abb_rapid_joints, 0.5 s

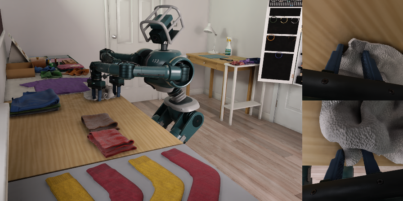R joints 96 52 -95 140 91 -90 75, 287 -172 814, 1 -5 -100, 23 -97 5, 33. L joints 95 -10 -95 69 95 -85 -72, 435 -136 815, 2 -2 -100, 50 -87 3, 35. Torso joints 242. Base. Camera 928 1503 1337, -45 -84 -30, -88 47 1
T_ROB_R: MoveAbsJ [95.8,52.0,-94.7,140.4,91.3,-89.9,74.8], vmax, fine, tool0;
T_ROB_R: g_MoveTo 33.3;
T_ROB_L: MoveAbsJ [94.7,-9.7,-95.1,69.0,95.4,-84.9,-71.7], vmax, fine, tool0;
T_ROB_L: g_MoveTo 35.3;
Set_torso [241.5];
Set_base [0.0,0.0,0.0];

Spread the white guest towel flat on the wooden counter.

T_ROB_R: MoveAbsJ [95.6,52.6,-95.2,140.2,90.9,-90.5,74.0], vmax, fine, tool0;
T_ROB_R: g_MoveTo 24.4;
T_ROB_L: MoveAbsJ [94.3,-10.6,-95.2,67.4,95.1,-84.5,-72.4], vmax, fine, tool0;
T_ROB_L: g_MoveTo 27.3;
Set_base [0.1,0.2,0.0];
